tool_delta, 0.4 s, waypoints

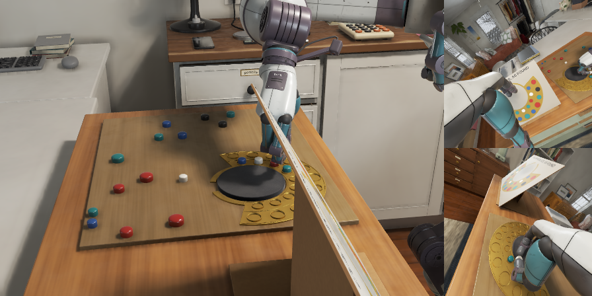R 97 439 886, 0 100 0, -32 0 -95, 2, tips 24 40 133, 27 70 136, 9 55 79. L 283 158 525, 0 100 0, 99 0 13, 119, tips 21 14 152, 30 -130 154, 6 -130 154. Base. Camera 479, -1 43 90, 100 2 0

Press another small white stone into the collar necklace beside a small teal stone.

R534524510500500507498t500506498i501494496m500500500 L500500500500500500500 B500500500
